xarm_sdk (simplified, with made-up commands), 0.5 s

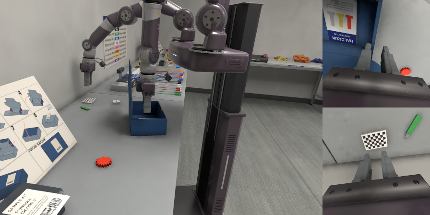R 579 -327 115, 9 -1 -100, 21 98 1, 26. L 272 126 136, 0 -2 -100, -1 100 -2, 26. Base. Camera 366 993 478, -17 -92 -36, -99 15 6
right.set_servo_cartesian([578.6, -327.3, 115.5, 179.3, 5.3, 167.7])
right.set_gripper_position(233)
left.set_servo_cartesian([272.5, 126.2, 136.3, -178.7, -0.1, -179.2])
left.set_gripper_position(235)
base.move(0.0, 0.0, 0.0)

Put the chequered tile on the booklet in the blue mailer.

right.set_servo_cartesian([577.4, -325.3, 95.5, 179.4, 5.4, 167.7])
right.set_gripper_position(594)
left.set_servo_cartesian([270.4, 127.9, 136.8, -178.6, 0.0, -179.2])
